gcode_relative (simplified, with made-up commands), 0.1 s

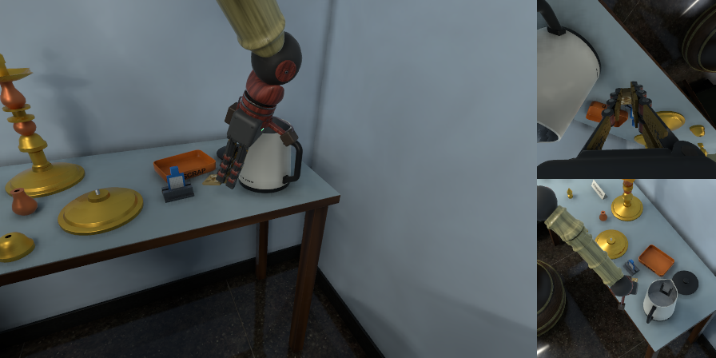R 727 -125 82, 8 39 -92, -100 -1 -10, 17. Camera 250 -403 396, 80 31 -51, 38 -92 4

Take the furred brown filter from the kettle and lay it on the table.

G91 G1 X0.3 Y-0.8 Z-7.0 A0.4 B1.9 C-1.9 S9.4
